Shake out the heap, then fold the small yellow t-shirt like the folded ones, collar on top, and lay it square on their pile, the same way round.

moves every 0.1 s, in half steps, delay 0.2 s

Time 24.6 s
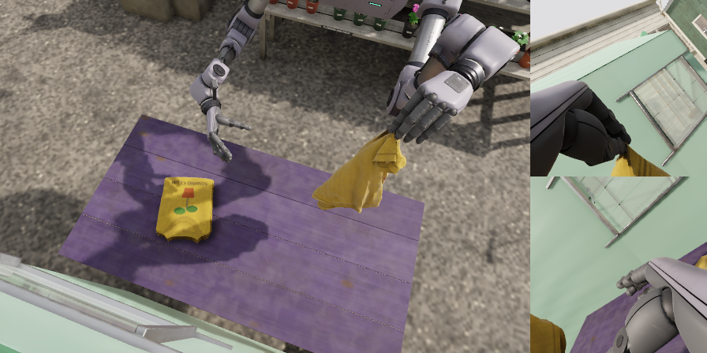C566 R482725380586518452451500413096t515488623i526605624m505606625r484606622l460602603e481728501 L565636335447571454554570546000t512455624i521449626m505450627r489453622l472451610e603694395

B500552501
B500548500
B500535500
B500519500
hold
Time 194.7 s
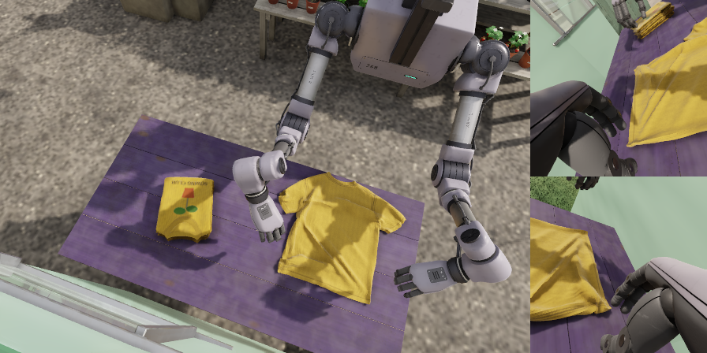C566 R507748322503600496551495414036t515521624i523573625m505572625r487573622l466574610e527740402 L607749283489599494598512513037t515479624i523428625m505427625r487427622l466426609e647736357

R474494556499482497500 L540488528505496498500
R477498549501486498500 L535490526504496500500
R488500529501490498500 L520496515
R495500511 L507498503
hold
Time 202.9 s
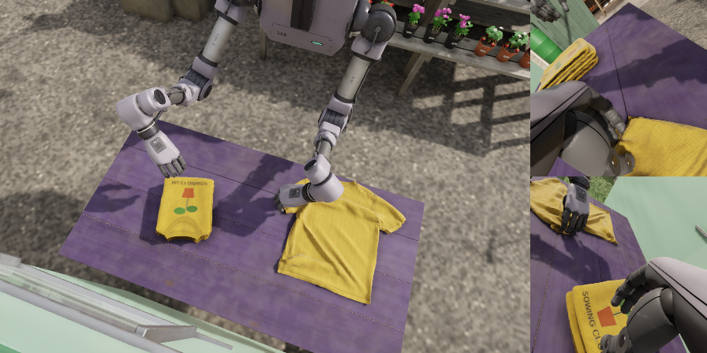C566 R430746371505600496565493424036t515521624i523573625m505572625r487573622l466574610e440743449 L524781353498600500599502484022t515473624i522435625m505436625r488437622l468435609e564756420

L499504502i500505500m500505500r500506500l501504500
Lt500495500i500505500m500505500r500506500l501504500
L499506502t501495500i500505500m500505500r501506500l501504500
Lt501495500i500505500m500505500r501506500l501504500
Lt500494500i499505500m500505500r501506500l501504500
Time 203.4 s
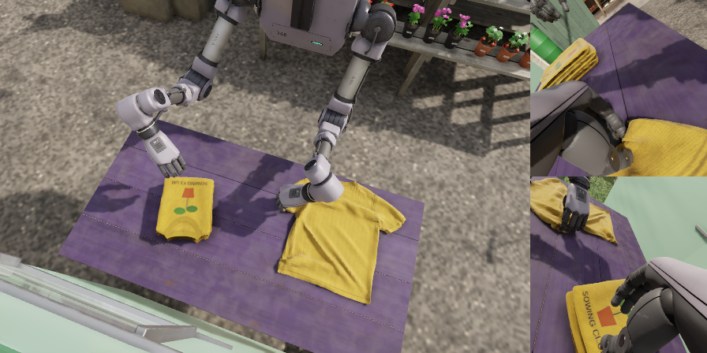C566 R430746371505600496565493424036t515521624i523573625m505572625r487573622l466574610e440743449 L524781353498600500599502484010t514468625i521441625m505444625r489445622l470441609e564756420

Lt500494500i499506500m500505500r500505499l501504500
Lt500494500i499506500m500506500l501504500
Lt500494499i499507498l501504500
L501506503t501487496i499508497m500504498r500501500l501505500
L501506503t503471488i499515494m500509495
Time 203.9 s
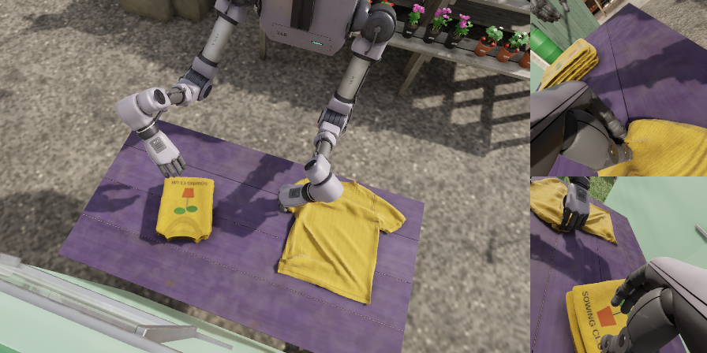C566 R430746371505600496565493424036t515521624i523573625m505572625r487573622l466574610e440743449 L524781353498600500599502484001t515464626i521447626m505450627r489452621l471448609e564756420

Lt506457478i498522490m500512493
Lt507455475i498524488m500513492
hold
hold
Li498524488m500513493
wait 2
Lt507456476
hold
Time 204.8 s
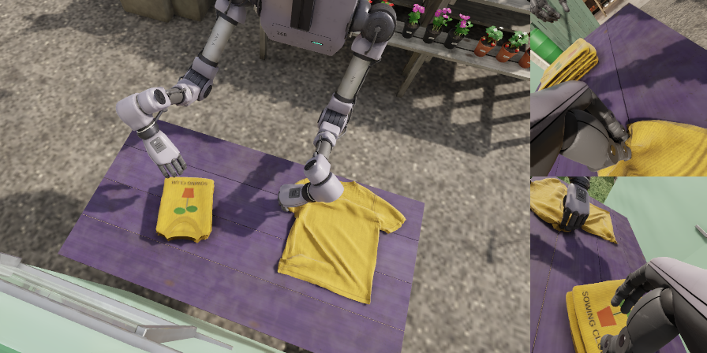C566 R430746371505600496565493424036t515521624i523573625m505572625r487573622l466574610e440743449 L524781353498600500599502484000t514463625i521449626m505450626r489453621l472452609e564756420

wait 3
L499506502
hold
hold
L501500503498500504500
L502496505500500506500
L503490508499498508500
L502484505499498508500
L502482505499498508500
L502482505498500510500
L504482506498498510500
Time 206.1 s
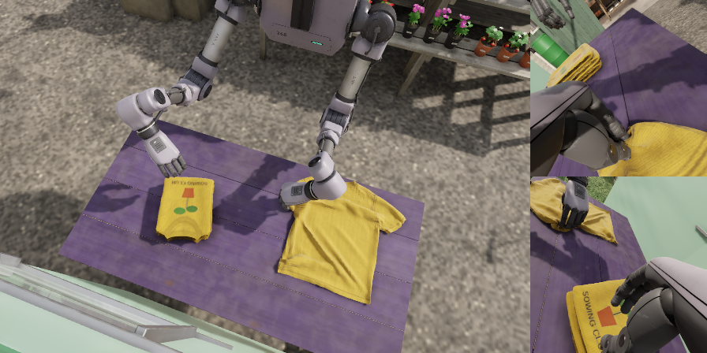C566 R430746371505600496565493424036t515521624i523573625m505572625r487573622l466574610e440743449 L524779354493600499599507485000t514463625i521449626m505450626r489453621l472452609e566758422

L505482504498498510500
L503480503497498512500
L502480505497498512500
L507478505499500513500
L507476505499500513500
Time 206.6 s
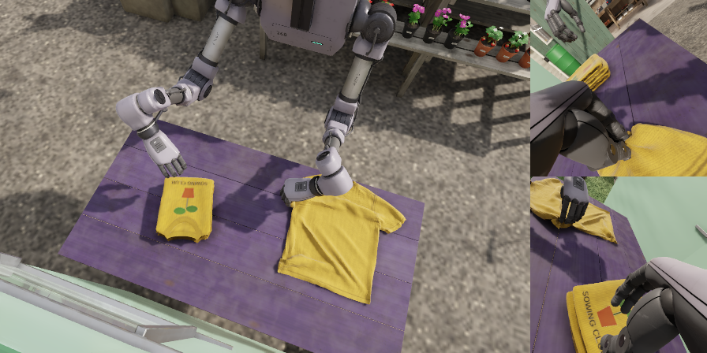C566 R430746371505600496565493424036t515521624i523573625m505572625r487573622l466574610e440743449 L524774355484599497598516486000t514463625i521449626m505450626r489453621l472452609e571759423

L512476503499500513500
L514474502500502515500
L520476498500502515500
L526474496501502513500m500514492
L528476496501500513500
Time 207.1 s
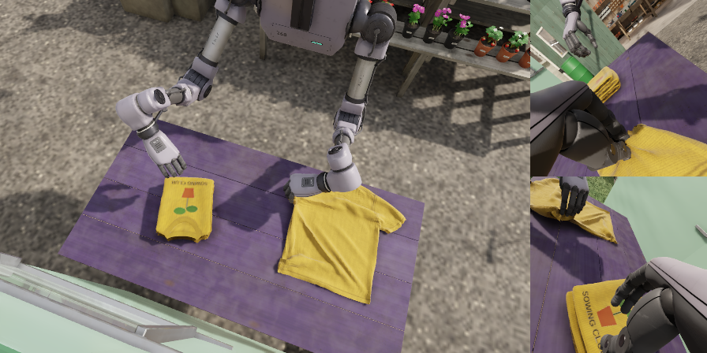C566 R430746371505600496565493424036t515521624i523573625m505572625r487573622l466574610e440743449 L526768356472596496595527486000t514462625i521449626m505450626r489453621l472452609e580760422

L528480495500500515500
L529484493500502515500
L530488491500502515500
L533492490502502516500
L535498489505502515500
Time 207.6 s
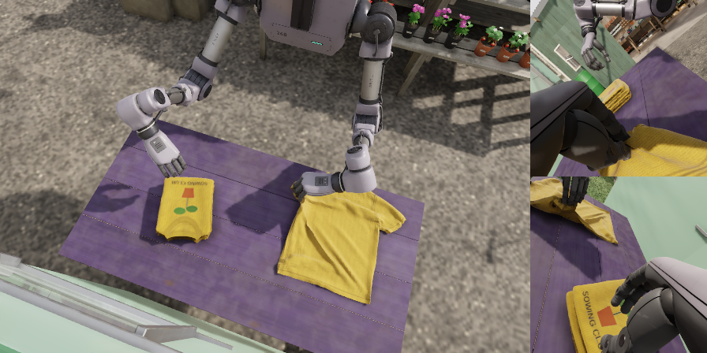C566 R430746371505600496565493424036t515521624i523573625m505572625r487573622l466574610e440743449 L533762355460592496591539485000t514462625i521449626m505450626r489453621l472452609e597759420

L540500487505504513500
L543500486503504512500
L544498484503504514500
L544500484505504513500
L541500485505504513500
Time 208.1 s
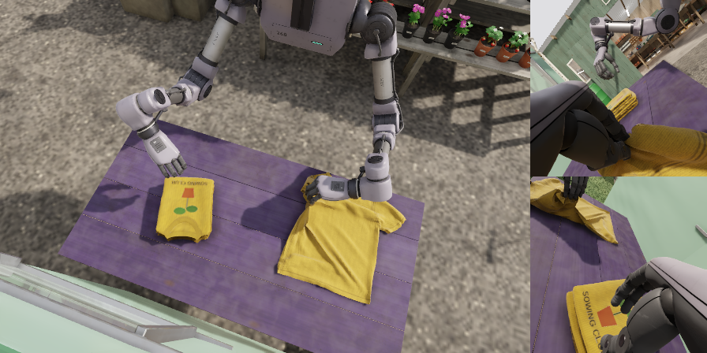C566 R430746371505600496565493424036t515521624i523573625m505572625r487573622l466574610e440743449 L543760351448585500584551484000t514462625i521449626m505450626r489453621l472452609e616752417

L539500486504502510500
L536504487503502508500
L531510487504502506500
L529514488505502504500
L526518489505502504500
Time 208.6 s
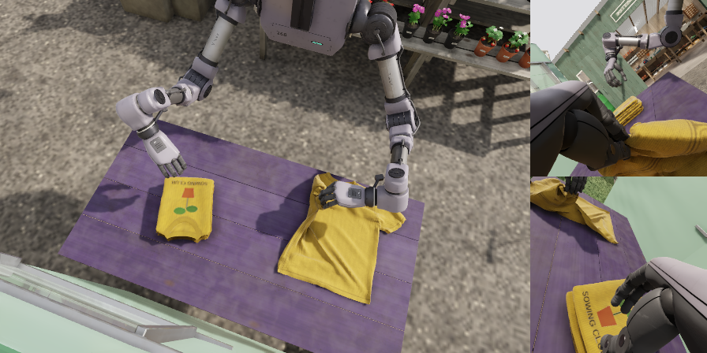C566 R430746371505600496565493424036t515521624i523573625m505572625r487573622l466574610e440743449 L552760348440580505579560484000t514462625i521449626m505450626r489453621l472452609e623748415

L525522491505502504500
L524524490505502504500
L522524490505502504500
L519524491503502503500
L519524491503502503500
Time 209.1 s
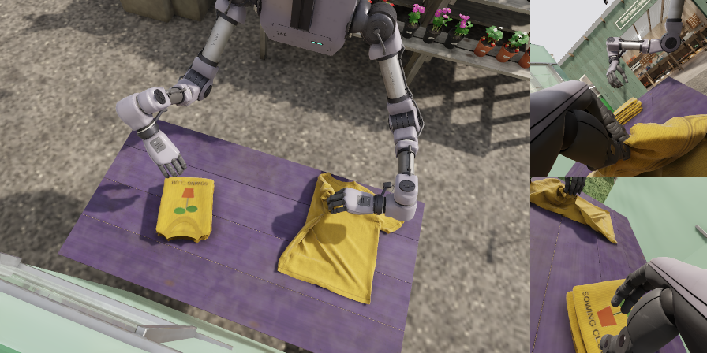C566 R430746371505600496565493424036t515521624i523573625m505572625r487573622l466574610e440743449 L559765346437577509576564485000t514462625i521449626m505450626r489453621l472452609e624745413

L518522493503502503500
L516522494503502503500
L511520494
L506512496502500501500
hold
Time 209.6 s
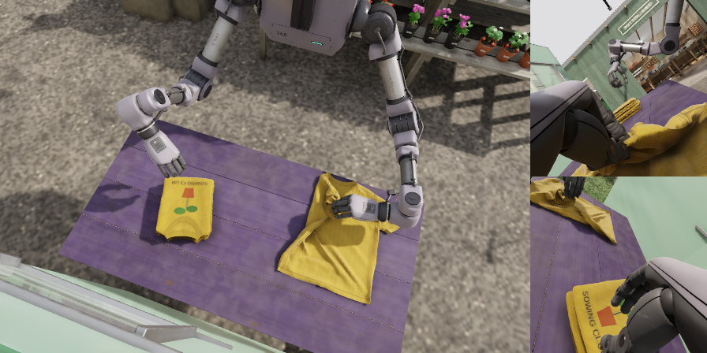C566 R430746371505600496565493424036t515521624i523573625m505572625r487573622l466574610e440743449 L564772343434574513573567486000t514462625i521449626m505450626r489453621l472452609e622744409

L500500500500500500500
hold
L500502500
L505506498
L511512494
L516516492
